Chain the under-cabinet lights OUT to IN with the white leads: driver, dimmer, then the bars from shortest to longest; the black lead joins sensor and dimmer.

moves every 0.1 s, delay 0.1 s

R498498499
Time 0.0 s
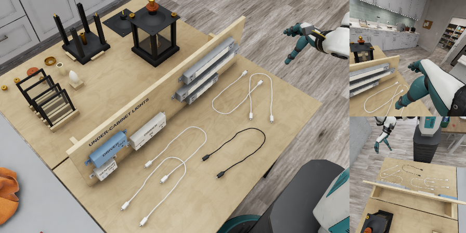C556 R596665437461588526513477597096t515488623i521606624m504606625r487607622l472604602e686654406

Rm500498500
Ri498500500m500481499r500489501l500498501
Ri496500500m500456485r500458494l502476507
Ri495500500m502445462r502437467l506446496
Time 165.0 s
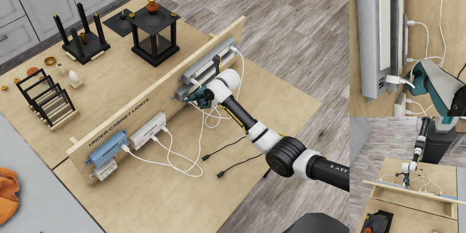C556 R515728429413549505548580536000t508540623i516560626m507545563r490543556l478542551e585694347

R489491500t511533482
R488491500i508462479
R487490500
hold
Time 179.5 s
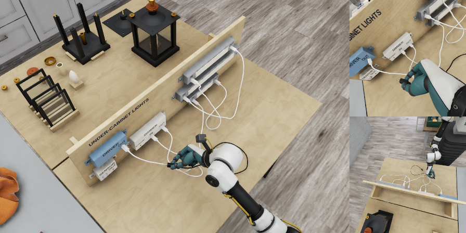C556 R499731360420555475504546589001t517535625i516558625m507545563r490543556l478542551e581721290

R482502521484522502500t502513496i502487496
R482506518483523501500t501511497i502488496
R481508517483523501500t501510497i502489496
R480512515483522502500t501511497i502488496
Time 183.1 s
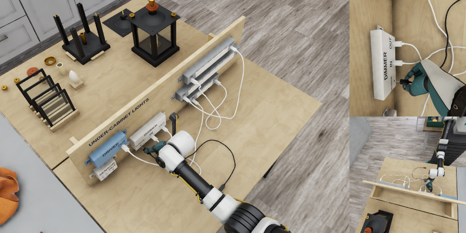C556 R475747380414550509550580533001t514536624i516559626m507545563r490543556l478542551e549703300

R496497503
R495497502
R495496502
R495497501
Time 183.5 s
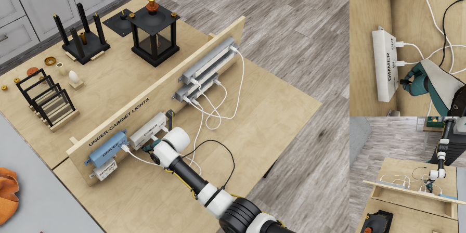C556 R474747381415552509552580531001t513536624i516559626m507545563r490543556l478542551e547700302

Rt503513496i502485495
Rt503515495i502483494
R497497500t504518494i503481493
Rt504520493i504479492
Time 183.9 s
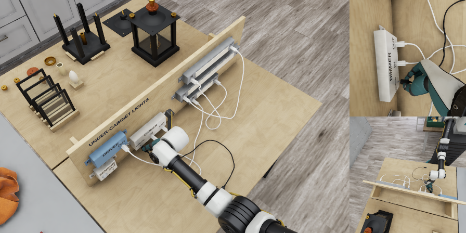C556 R473747382415552509552580530000t513537624i516559626m507545563r490543556l478542551e547699302

Rt505522492i505476490
Rt504522491i504475489
Rt504523491
Rt505524490i505474488
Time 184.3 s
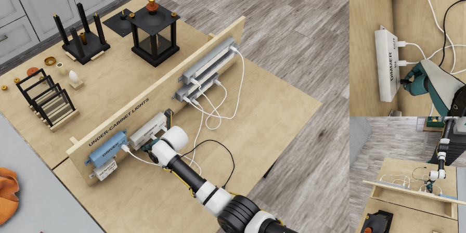C556 R473747382415552509552580531000t513537624i516559626m507545563r490543556l478542551e546699302

R498497500t506533483i507465481
R496496501t506535482i507464480
R494495502t507535482
R493495502501500500500
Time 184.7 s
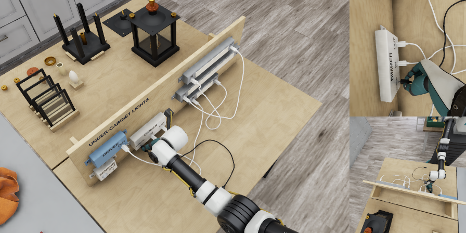C556 R473747382415552509552580530000t512538624i516559626m507545563r490543556l478542551e546698303

R491494502
R490494503
R488493503t509533483
R487493503
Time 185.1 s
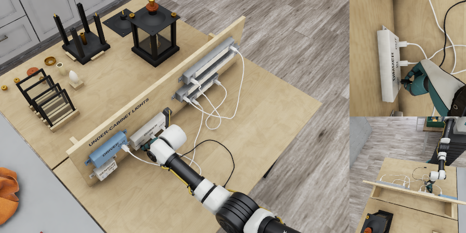C556 R472746383416553509553579530000t510539623i516559626m507545563r490543556l478542551e544695304

R489493502
hold
R491493501501500502500
R491494501
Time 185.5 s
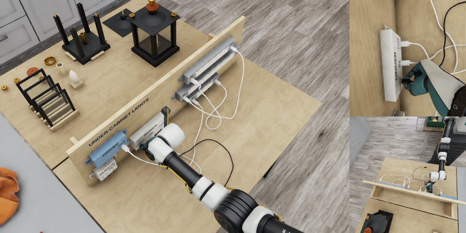C556 R471746384416554509554579530000t510541623i515561626m507545563r490543556l478542551e543694305

hold
hold
R496496500
R501498499t507524489i505470486
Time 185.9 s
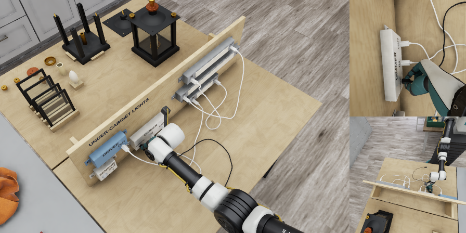C556 R471746384416553509554579530000t510541623i515561626m507545563r490543556l478542551e543694304

R501499499t502509497i501489497
R500498499t499500500i499501500
Rt499498500i499504500
Rt500496500i500505500
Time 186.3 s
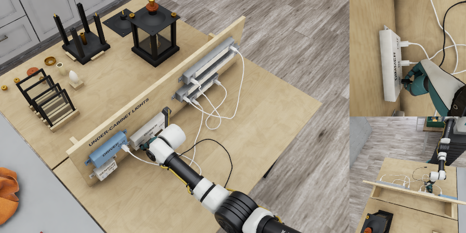C556 R471746384415552510553579530000t509539623i515563627m507545563r490543556l478542551e544696304

Rt503489500i500507499m500499505r500498503l501498503
Rt505489501i500503499m500499504r500499503l500499503
Rt504493501m500499507r500498507l500499504
Ri500498500r500500504l500499502
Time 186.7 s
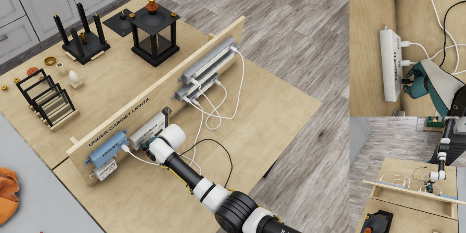C556 R471746384415552509552580531013t513528624i515568625m507544567r490542560l478541554e544696304

Rt501500500m500501504r500500503l501498504
Rt501500500m499501503r500500502
Rr500500502l501499503
Rm500500502r500500502
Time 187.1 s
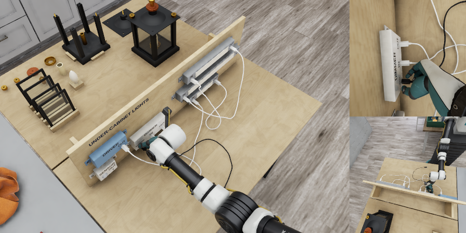C556 R471746384415552509552580531013t514528624i515567626m506544572r490541564l479539558e545696304

R502497499r500500502l500500502
R509492498m500500502r500499501
R519486496500499500500r500499501
R529481493500495500500
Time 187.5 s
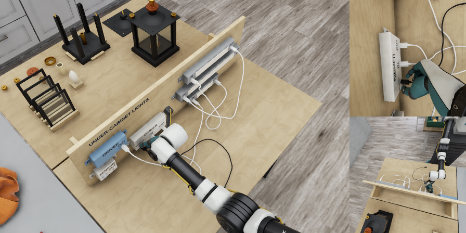C556 R475744383415552509552580531013t515528624i515567626m506544574r490541566l479539560e548700303

R537479491501490501500
R540482490501484502500
R541486489502479502500
R540489488504476503500
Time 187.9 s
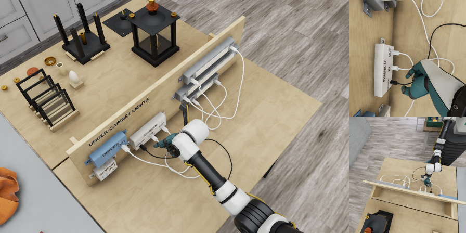C556 R491737379414551492543580542013t515528624i515567626m506544574r490540566l479539560e564709303

R538492487506475504500
R536494486508474505500
R535496486509474506500
R533497486510474506500
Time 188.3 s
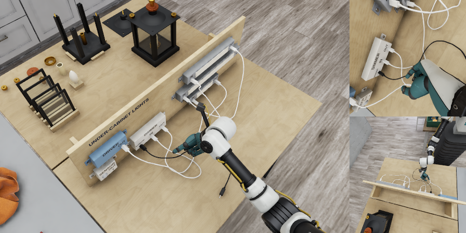C556 R507735373418547467519576562013t515528624i515567626m506544574r490540566l479539560e586713306

R532498486511474506500
R530499487513474507500
R529501487513474508500
R528501486514475508500
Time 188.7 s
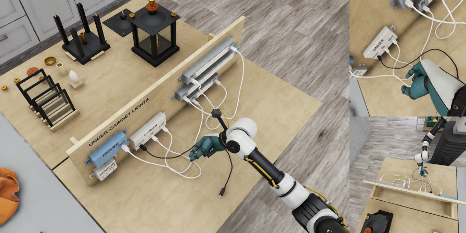C556 R521735366431548446485564576013t515528624i515567626m506544574r490540566l479539560e608709309

R527502487515475508500
R526503486515475508500
R526504486515475509500
R525505486515476510500
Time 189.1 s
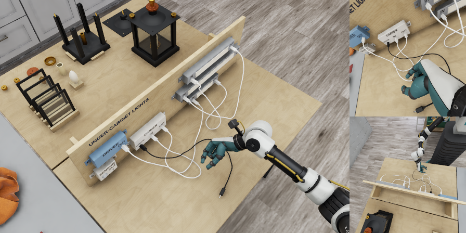C556 R533737361447554435450543576013t515528624i515567626m506544574r490540566l479539560e624701311

R524506486516476510500
R524508486516475511500
R523510485515476511500
R520512486514479511500
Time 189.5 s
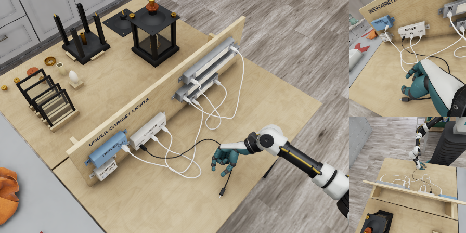C556 R543742355461562432422517560013t515528624i515567626m506544574r490540566l479539560e632695312

R516512487512482510500
R511513490509487507500
R506512492505492504500
R502509494502496502500
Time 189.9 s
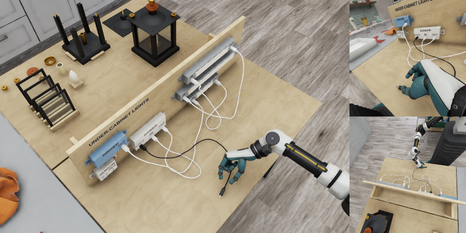C556 R549748351467567433410501544013t515528624i515567626m506544574r490540566l479539560e633695311

R500506496501498501500
hold
R500500499
hold
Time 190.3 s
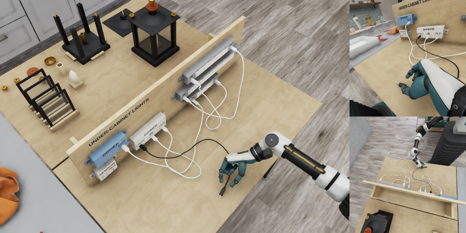C556 R549750350468567433410500543013t515528624i515567626m506544574r490540566l479539560e632697310

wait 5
R499499499
hold
hold
R499499500
hold
hold
R498503496502502498500
